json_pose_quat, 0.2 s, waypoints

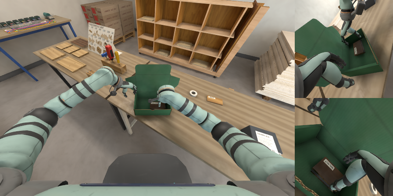R 492 -76 83, 0 0 -100, 100 0 0, 72, tips 13 -3 105, 18 81 105, 3 82 105. L 499 109 136, 0 0 -100, -50 87 0, 44, tips 12 -11 105, 17 -67 105, 4 -68 105. Base. Head 0 49. Camera 94 1 609, 62 0 -78, 0 -100 0
{"right": {"position": [0.492, -0.076, 0.083], "rotation": [0.000, -0.706, -0.708, -0.002], "gripper": 0.072, "thumb": [0.013, -0.003, 0.105], "index": [0.018, 0.081, 0.105], "middle": [0.003, 0.082, 0.105]}, "left": {"position": [0.499, 0.109, 0.136], "rotation": [0.002, 0.258, -0.966, -0.001], "gripper": 0.044, "thumb": [0.012, -0.011, 0.105], "index": [0.017, -0.067, 0.105], "middle": [0.004, -0.068, 0.105]}, "base": [0.000, 0.000, 0.000], "head": [0.001, 0.854]}

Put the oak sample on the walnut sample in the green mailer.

{"right": {"position": [0.483, -0.099, 0.112], "rotation": [0.000, -0.714, -0.700, -0.001], "gripper": 0.081, "thumb": [0.013, -0.008, 0.104], "index": [0.018, 0.086, 0.105], "middle": [0.003, 0.087, 0.105]}, "left": {"gripper": 0.043, "middle": [0.004, -0.068, 0.106]}}
